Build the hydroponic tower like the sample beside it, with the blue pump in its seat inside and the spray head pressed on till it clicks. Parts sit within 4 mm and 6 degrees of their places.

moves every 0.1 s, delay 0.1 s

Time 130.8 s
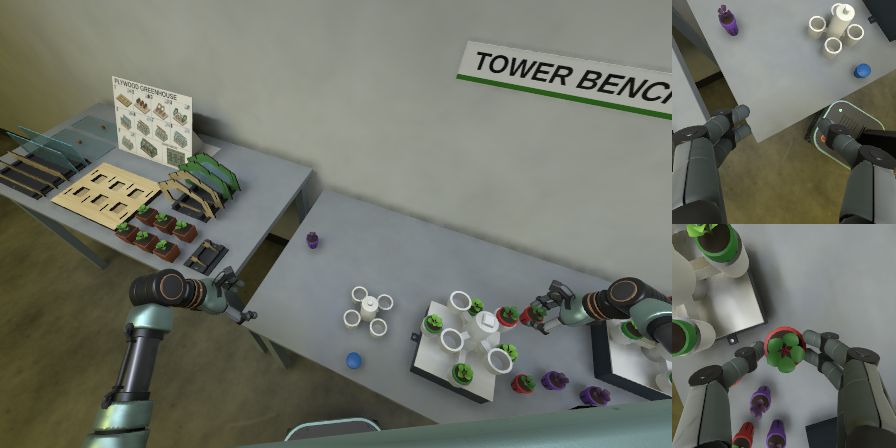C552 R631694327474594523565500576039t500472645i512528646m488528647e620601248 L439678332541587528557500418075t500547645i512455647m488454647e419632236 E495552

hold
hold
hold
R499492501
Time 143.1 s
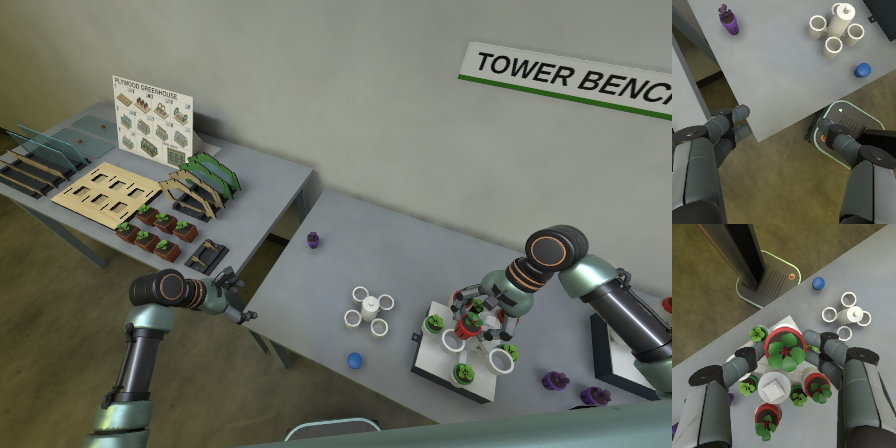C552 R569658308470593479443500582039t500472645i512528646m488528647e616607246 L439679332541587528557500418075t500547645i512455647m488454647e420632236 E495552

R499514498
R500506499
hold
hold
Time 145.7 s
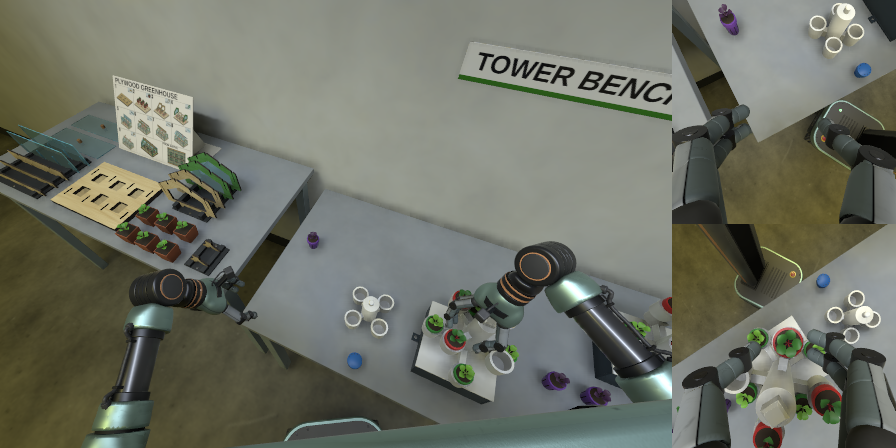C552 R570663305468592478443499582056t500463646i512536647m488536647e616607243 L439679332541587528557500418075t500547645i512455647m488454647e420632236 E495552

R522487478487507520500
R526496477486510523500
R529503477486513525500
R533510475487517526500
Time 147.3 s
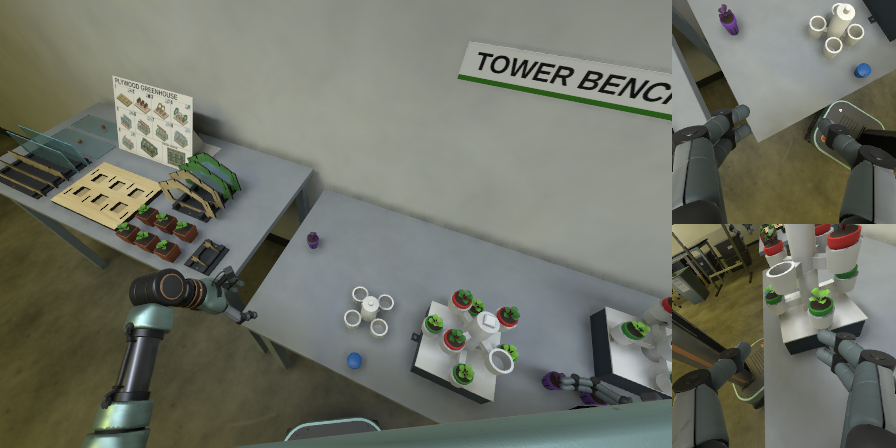C552 R624686275418546535550525583074t500454645i512545647m488545647e619601234 L439679332541587528557500418075t500547645i512455647m488454647e419632236 E495552

R538521489485526481500
R536519490485525480500
R535519491485523480500
R533519492484522480500
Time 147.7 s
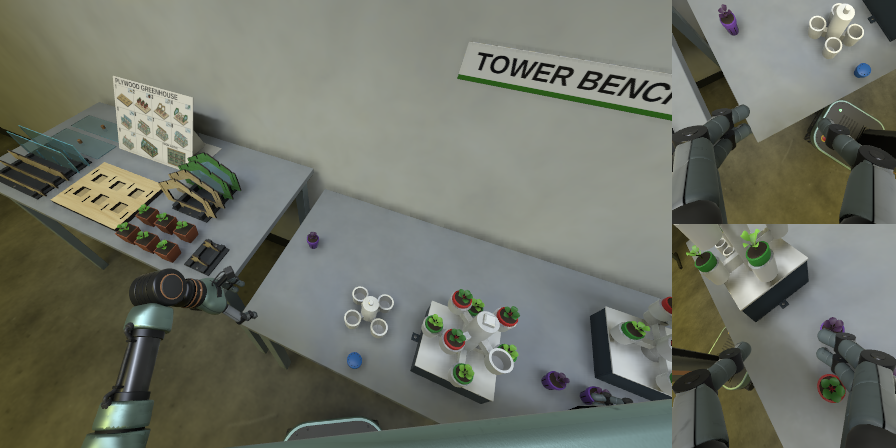C552 R643697271453575548584521549074t500454645i512545647m488545647e623591225 L439678332541587528557500418075t500547645i512455647m488454647e419632236 E495552

R530518494484520481500
R523515496487516484500
R516513498491511488500
R509509499495506493500
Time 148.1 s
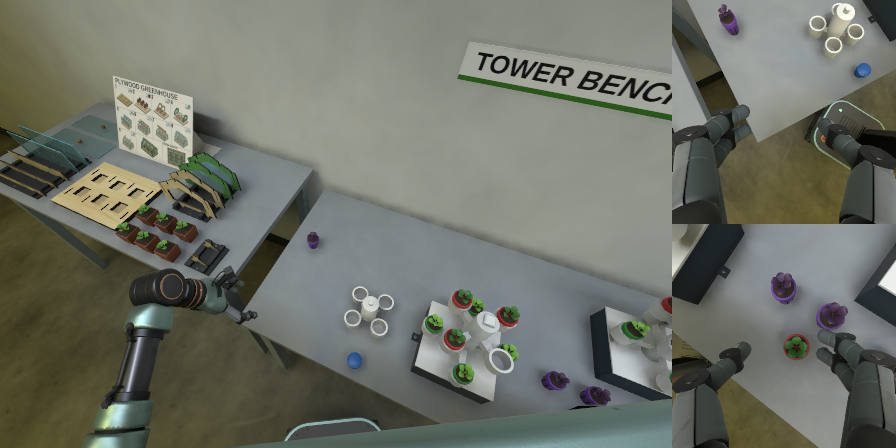C552 R656705268487592538598506521074t500454645i512545647m488545647e626585223 L439678332541587528557500418075t500547645i512455647m488454647e419632236 E495552

R504506499498503497500
hold
hold
hold
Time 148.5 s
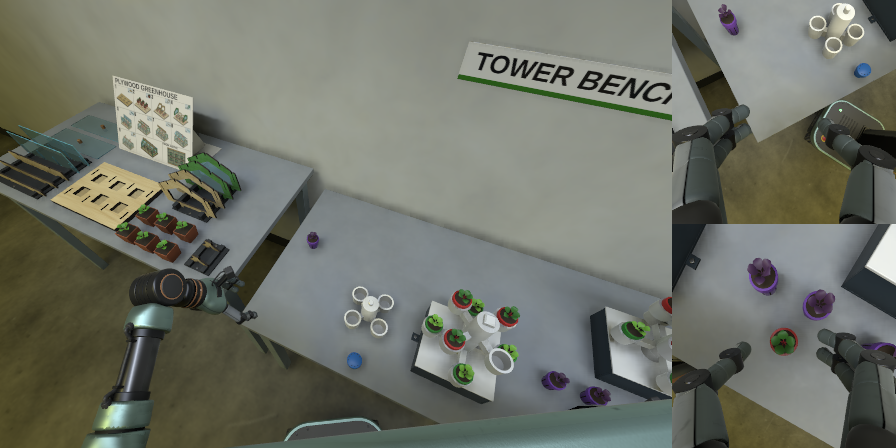C552 R659708267495594534599500515074t500454645i512545647m488545647e625587223 L439678332541587528557500418075t500547645i512455647m488454647e419632236 E495552

R499506499t500505500i500495500m500495500
R500515499
R500524499500500499500t500505500i500495500
R500529499499500499500t500505500i500495500m500495500
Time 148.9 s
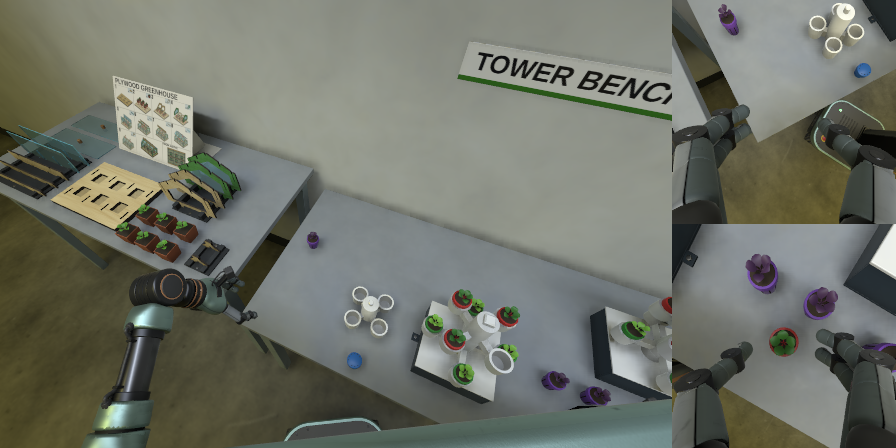C552 R659711267495594534599500515068t500457645i512542647m488542647e623591223 L439679332541587528557500418075t500547645i512455647m488454647e419632236 E495552

R498527499t500505500i500495500m500495500
R498521500t500505500i500495500m500495500
R499511500t500505500i500495500m500495500
R499505499t500505500i500495500m500495500
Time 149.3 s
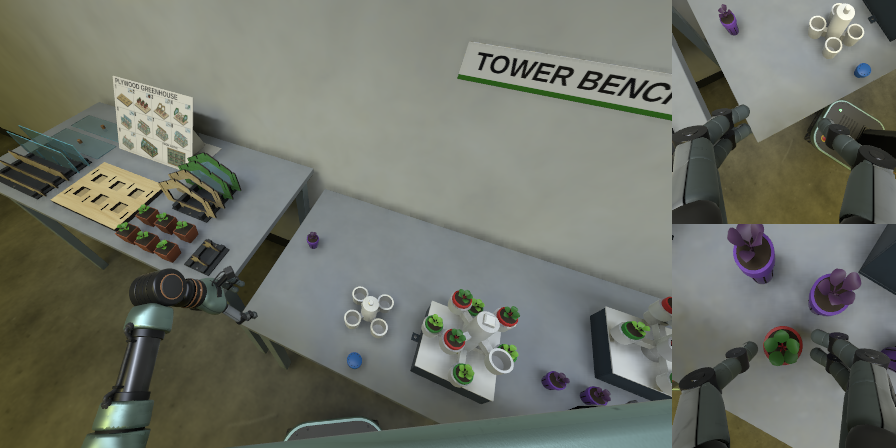C552 R659722267495594534599500515058t500463645i512537647m488537647e615605229 L439678332541587528557500418075t500547645i512455647m488454647e419632236 E495552

R499501499500500500500t500505500i500495500m500495500
R499499499t500505500i500495500m500495500
Rt500505500i500495500m500495500
Rt500505500i500495500m500494500
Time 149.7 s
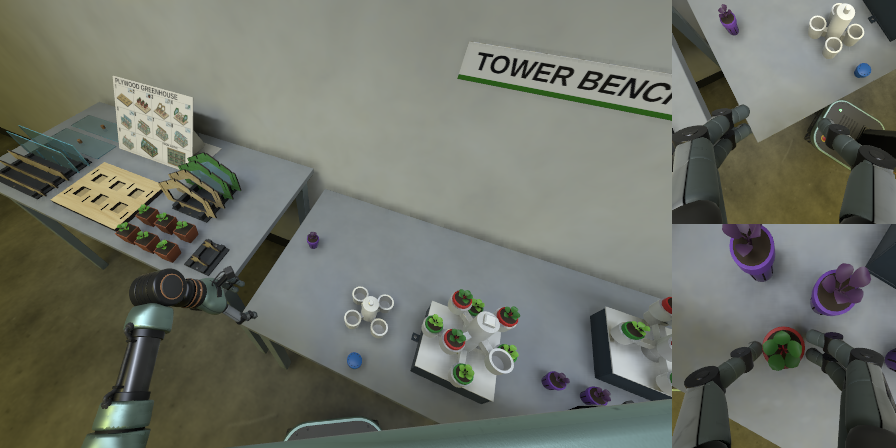C552 R659724267495594533599500515047t500468646i512531647m488532647e614607231 L439679332541587528557500418075t500547645i512455647m488454647e419632236 E495552

Rt500505500i500495500m500494500
Rt500501500i500499500m500499500
Rt500504499i500497499m500497499
Rt500508498i500495499m500495499
R500498499t500510497i500493498m500493498
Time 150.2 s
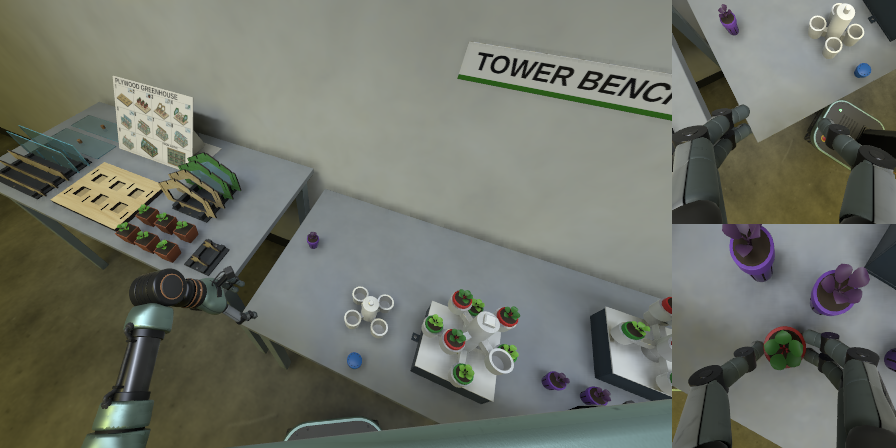C552 R659723267495594533599500515041t500470646i512529647m488528647e614607231 L439679332541587528557500418075t500547645i512455647m488454647e419632236 E495552

R500494499
R499489500501498500500i500492498m500492498
R496481501503491500500t500509498
R493474502505483501500
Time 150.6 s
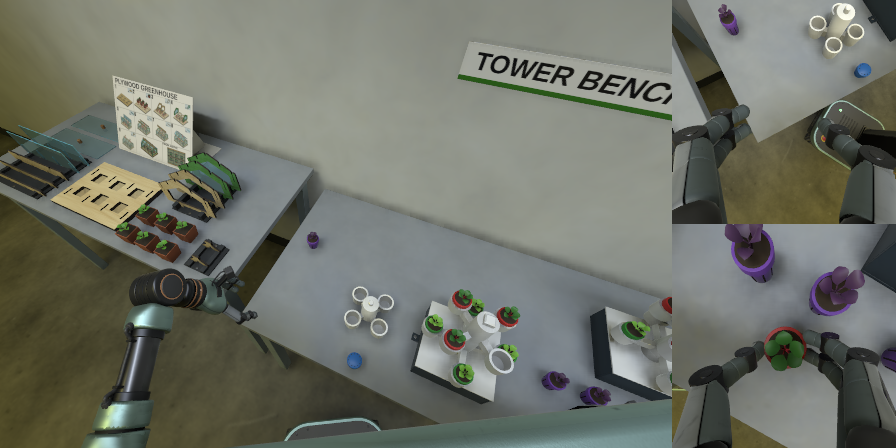C552 R659722267495594534599500515039t500472645i512528646m488528647e615605229 L439679332541587528557500418075t500547645i512455647m488454647e419632236 E495552

R488472504506475503500
R485473507507469504500
R483474510508466504500
R482475511507465505500
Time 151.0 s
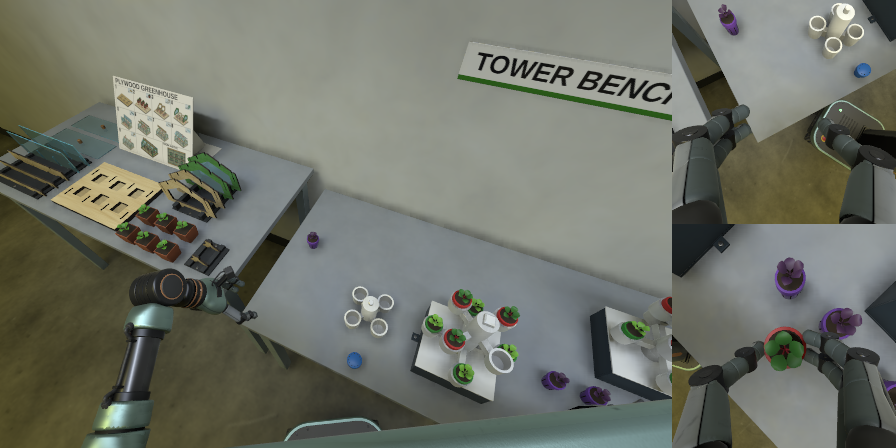C552 R655713269483591537591500541039t500472645i512528646m488528647e621596226 L439678332541587528557500418075t500547645i512455647m488454647e419632236 E495552

R480476512506465505500
R480476512504465505500
R478475513503464505500
R477475514502464505500
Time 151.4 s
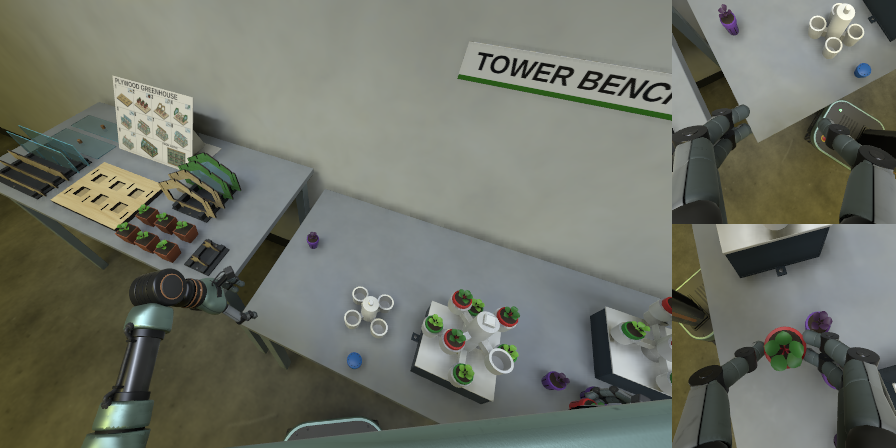C552 R646702274458586529556500583039t500472645i512528646m488528647e624593231 L439678332541587528557500418075t500547645i512455647m488454647e419632236 E495552

R475475514501464504500
R475474515501464503500
R474474514500465502500
R473473514500465501500
